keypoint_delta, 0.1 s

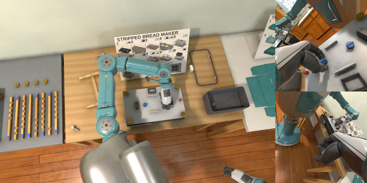R 451 1054 -85, 0 100 0, -75 0 67, 26, tips 15 26 124, 24 68 126, 7 67 125. L 141 1087 300, 0 100 0, -26 0 96, 32, tips 15 -23 124, 24 -70 126, 7 -71 126. Base. Camera 1195, 0 95 32, 100 0 0

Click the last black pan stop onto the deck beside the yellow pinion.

R500500500t500499500i500500500m500500500 L500500500501500496499500505t500497500i500503500m500503500 B500500500
